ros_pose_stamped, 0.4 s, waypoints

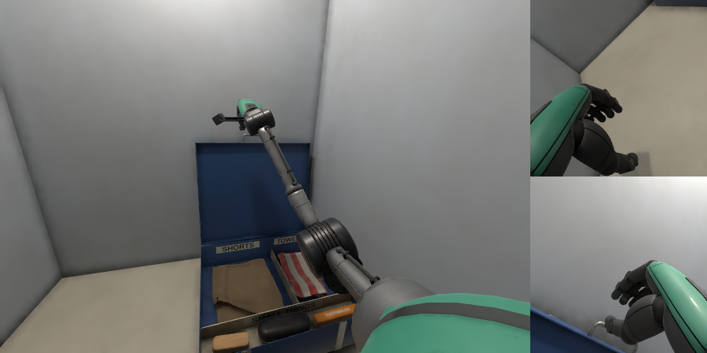R 698 -489 640, 78 -39 -50, 44 -23 87, 24, tips 15 27 124, 21 66 125, 4 66 125, -13 67 122, -28 69 109. L 493 228 135, 11 -7 -99, -82 56 -13, 62, tips 15 -8 124, 21 -85 126, 4 -86 125, -13 -86 122, -28 -88 109. Base. Head -42 14. Camera 97 -63 658, 71 -65 -28, -67 -74 4
right_pose: {position: {x: 0.6979, y: -0.4886, z: 0.6403}, orientation: {x: 0.739, y: 0.450, z: 0.266, w: 0.425}}
right_gripper: {position: 0.0243}
right_thumb: {thumb_x: 0.0150, thumb_y: 0.0269, thumb_z: 0.1239}
right_index: {index_x: 0.0207, index_y: 0.0660, index_z: 0.1251}
right_middle: {middle_x: 0.0040, middle_y: 0.0664, middle_z: 0.1254}
right_ring: {ring_x: -0.0127, ring_y: 0.0670, ring_z: 0.1217}
right_little: {little_x: -0.0277, little_y: 0.0693, little_z: 0.1092}
left_pose: {position: {x: 0.4927, y: 0.2280, z: 0.1347}, orientation: {x: -0.465, y: 0.883, z: -0.057, w: 0.034}}
left_gripper: {position: 0.0624}
left_thumb: {thumb_x: 0.0151, thumb_y: -0.0081, thumb_z: 0.1243}
left_index: {index_x: 0.0210, index_y: -0.0854, index_z: 0.1255}
left_middle: {middle_x: 0.0040, middle_y: -0.0856, middle_z: 0.1249}
left_ring: {ring_x: -0.0126, ring_y: -0.0859, ring_z: 0.1218}
left_little: {little_x: -0.0277, little_y: -0.0878, little_z: 0.1095}
base: {forward: 0.0000, left: 0.0000, turn_left: 0.000}
head: {pan: -0.734, tilt: 0.246}

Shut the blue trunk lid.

right_pose: {position: {x: 0.7203, y: -0.5611, z: 0.6153}, orientation: {x: 0.731, y: 0.456, z: 0.275, w: 0.427}}
right_gripper: {position: 0.0246}
right_thumb: {thumb_x: 0.0151, thumb_y: 0.0269, thumb_z: 0.1239}
right_index: {index_x: 0.0207, index_y: 0.0659, index_z: 0.1251}
right_middle: {middle_x: 0.0040, middle_y: 0.0663, middle_z: 0.1254}
right_ring: {ring_x: -0.0127, ring_y: 0.0669, ring_z: 0.1218}
right_little: {little_x: -0.0277, little_y: 0.0691, little_z: 0.1092}
left_pose: {position: {x: 0.4926, y: 0.2280, z: 0.1347}, orientation: {x: -0.465, y: 0.883, z: -0.057, w: 0.034}}
left_gripper: {position: 0.0626}
left_thumb: {thumb_x: 0.0150, thumb_y: -0.0074, thumb_z: 0.1241}
left_index: {index_x: 0.0214, index_y: -0.0859, index_z: 0.1254}
left_middle: {middle_x: 0.0045, middle_y: -0.0855, middle_z: 0.1246}
left_ring: {ring_x: -0.0124, ring_y: -0.0852, ring_z: 0.1217}
left_little: {little_x: -0.0274, little_y: -0.0879, little_z: 0.1091}
base: {forward: 0.0001, left: 0.0000, turn_left: 0.000}
